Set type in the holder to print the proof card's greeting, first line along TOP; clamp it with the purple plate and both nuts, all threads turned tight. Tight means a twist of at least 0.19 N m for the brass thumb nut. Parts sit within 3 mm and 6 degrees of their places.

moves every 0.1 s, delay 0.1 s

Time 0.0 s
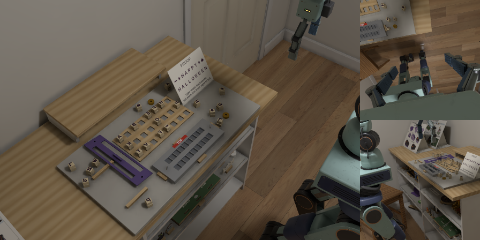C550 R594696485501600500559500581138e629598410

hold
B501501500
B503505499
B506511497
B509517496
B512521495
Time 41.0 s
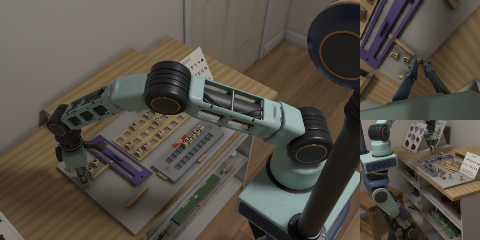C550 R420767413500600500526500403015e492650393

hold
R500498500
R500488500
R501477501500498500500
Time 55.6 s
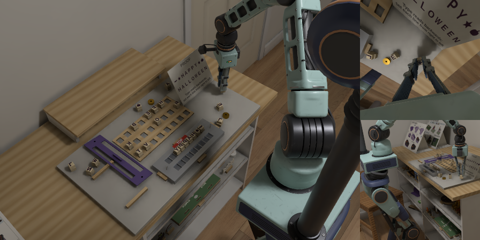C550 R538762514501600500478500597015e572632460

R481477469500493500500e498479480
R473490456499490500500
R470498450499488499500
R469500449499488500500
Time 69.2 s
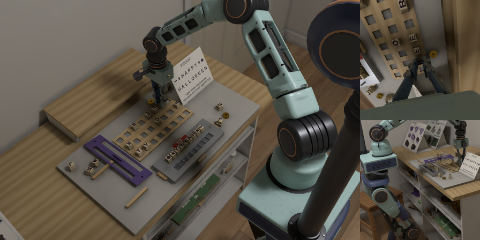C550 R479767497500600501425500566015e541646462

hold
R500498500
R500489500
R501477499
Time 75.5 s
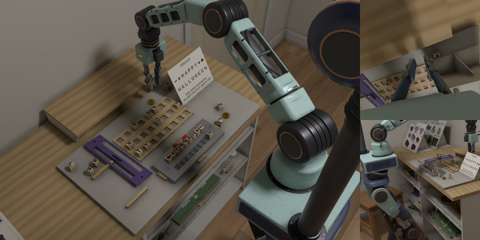C550 R473759514501600499574500567027e527651458

R500506500
hold
hold
hold
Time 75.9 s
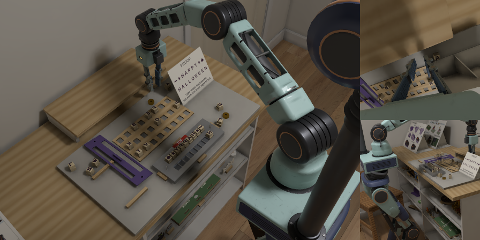C550 R473761515501600500575499567027e527652458

R507500505
R514500510
R523501515
R526502517
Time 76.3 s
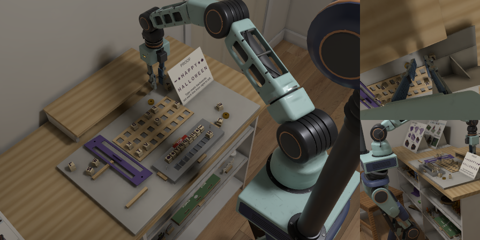C550 R477761518501600500575499567027e528652459

R521503514
R512505508
R505508503
R502510501
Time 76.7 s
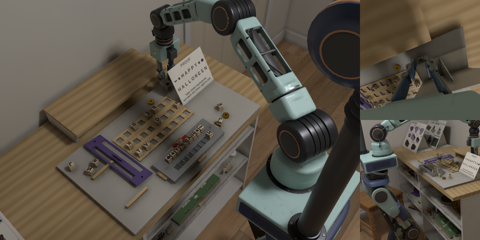C550 R484763523501600500575500567027e533652462

R500509501
R499508500501500500481
hold
hold
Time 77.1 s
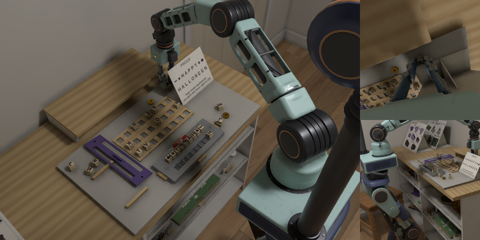C550 R485767523501600500575499567021e532654463

R500500500
hold
hold
hold
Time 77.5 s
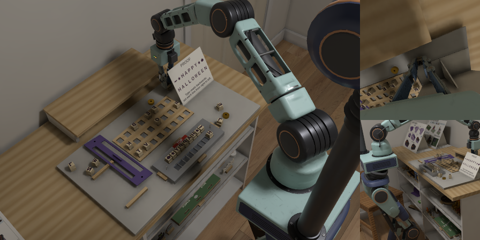C550 R485767523501600501575499567017e532654463

hold
R500497500
R499494498
R492493490
R485494482
R480496479
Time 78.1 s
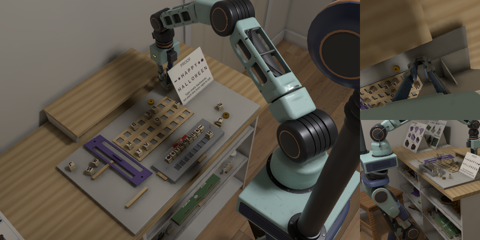C550 R483765521501600500575499567017e532652462

R481500479
R486504485499500500500
R493506492
R498506497
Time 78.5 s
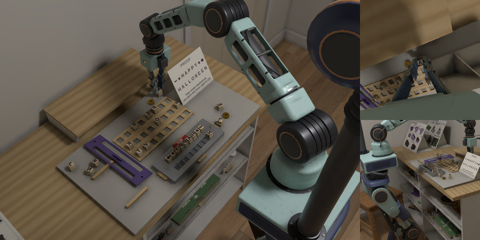C550 R476765513501600501575499567017e527650458

R499506499
hold
hold
hold
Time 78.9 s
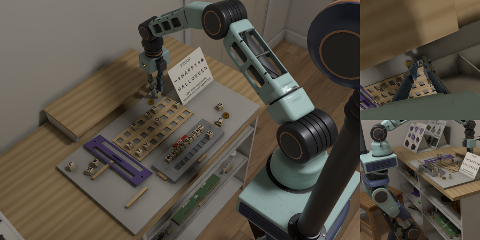C550 R475767512501600500575499567017e527652458

R501500500500500500510
R501500500500500500509
hold
hold
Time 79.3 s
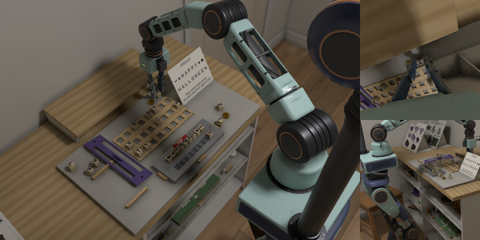C550 R475767512501600500575499567026e527652458

R500498500
R500490500e504495500
R499482499500502500500e505490498
R497485496500512500500
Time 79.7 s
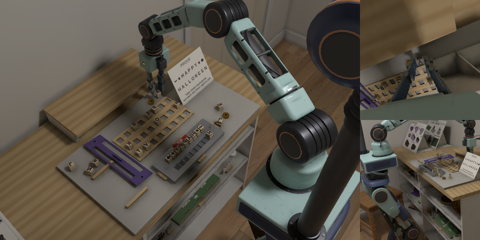C550 R475764512501600500575499566026e528651458

R494494494500525500500
R494499493500537500500
R496499495500545500500
R498499498500549500500
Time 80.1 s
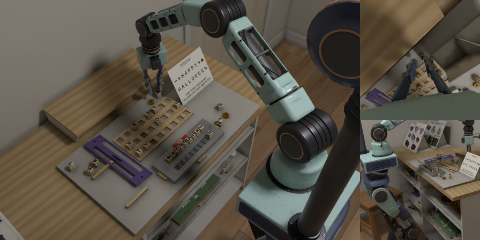C550 R473761509501600500596499529026e525647455

R499500500500551500500
R501501502500549500500
R504501503500546500500
R505501504500537500500
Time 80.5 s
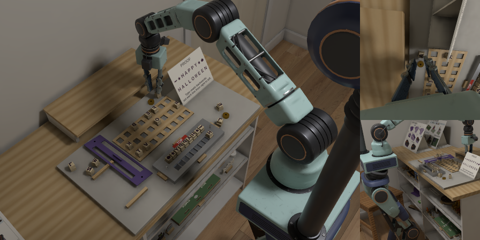C550 R473761510501600500590499456026e520647450

R504501505500527500500
R503501504500517500500
R502501503500509500500
R501500501500504500500
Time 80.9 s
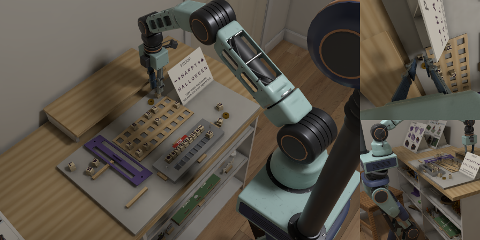C550 R475762511501600500568499427026e519648449

hold
hold
R500507499500502500500
R499513498500504500500
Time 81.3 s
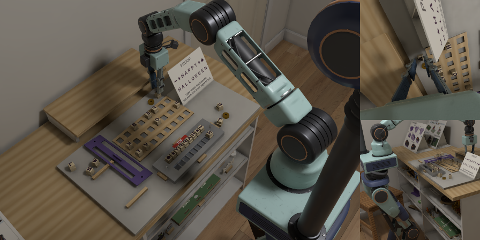C550 R475762512501600500566500425026e519648449

R499513499500503500500
R500509500500502500482
hold
R500501500
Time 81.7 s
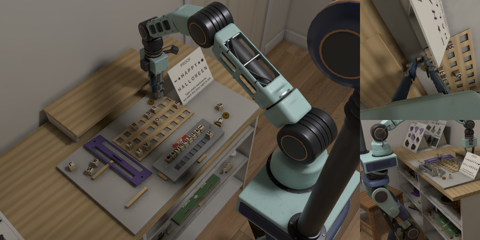C550 R475767511501600500563499422019e517651450

hold
hold
hold
R500498500
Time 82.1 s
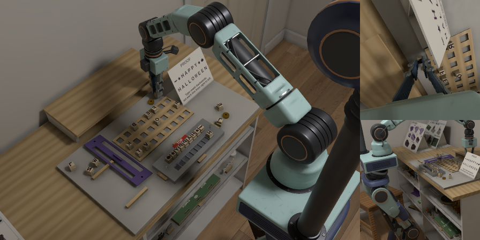C550 R475767511501600500563499422015e517651450

R500489500
R501478499
R505469494500499500500
R511468486
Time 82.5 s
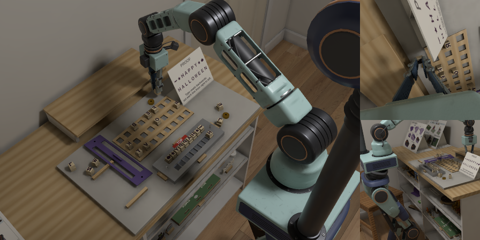C550 R475760511501600500563500422015e518648449

R520477474500498500500
R529489462500496499500e519462479
R533496457500496499500
R534499457499497499500
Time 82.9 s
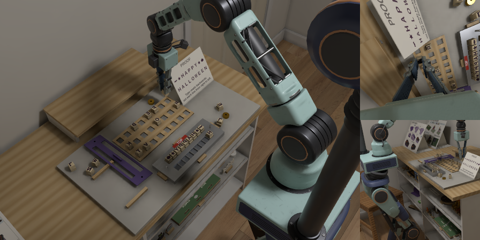C550 R485752498500600501566501425015e525632441

R534500457499496499500
R534501456499496499500
R533500456499496499500
R533500457499496499500
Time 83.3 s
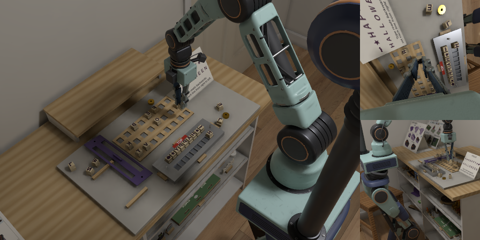C550 R500752479500600501570500429015e533619430

R534500457499497499500
R532501459499497500500
R527503465499497500500
R521504473499498499500
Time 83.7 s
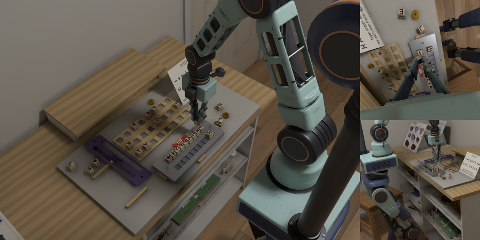C550 R514752460500600501574501433015e542610421

R513506483
R507507492500499499500
R503507497
R500507499
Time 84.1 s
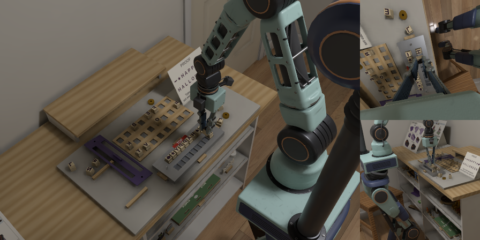C550 R519755454501600501575500434015e544608418

hold
hold
hold
R500509500
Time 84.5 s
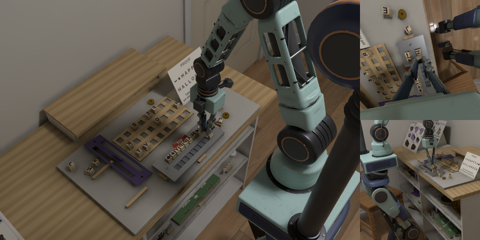C550 R519756453501600501575499434015e543609419

R500518499499500501500
R499518500
R500512500
R500509500
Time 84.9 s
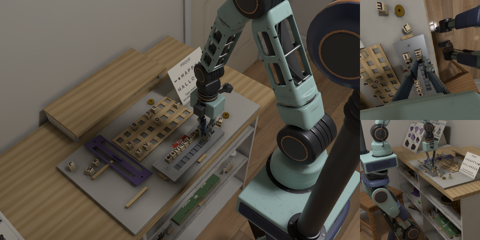C550 R519763453500600499576499434015e540612424

R500507500
R500504500
hold
hold
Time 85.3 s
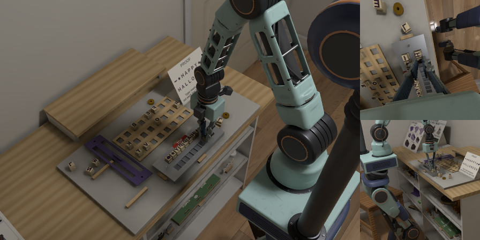C550 R519765453500600500576500434015e538614426

R500502500500500500510
R500502500500500500509
hold
hold
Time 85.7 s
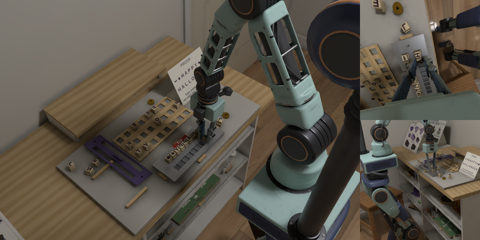C550 R519765453500600499576499434024e538614426

R500494500
R500486500
R502482503500493500500
R505483508500481500500
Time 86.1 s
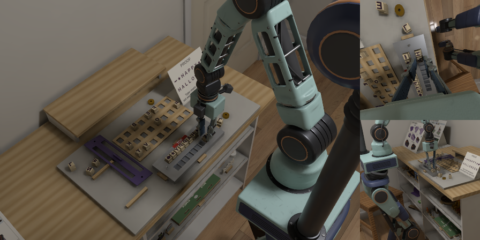C550 R519761453500600500576500436024e540612424

R509487512500469500500
R511492516500461500500
R512497518500458500500
R512499518500457500500
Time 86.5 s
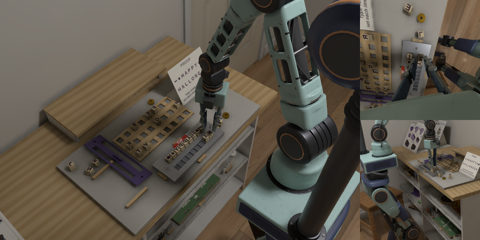C550 R523756459500600500598500479024e548609425

R512500517501456500500e518502516
R512501517501456500500e518503516
R512502517500457500500e517504516
R511502516500459500500e517505515
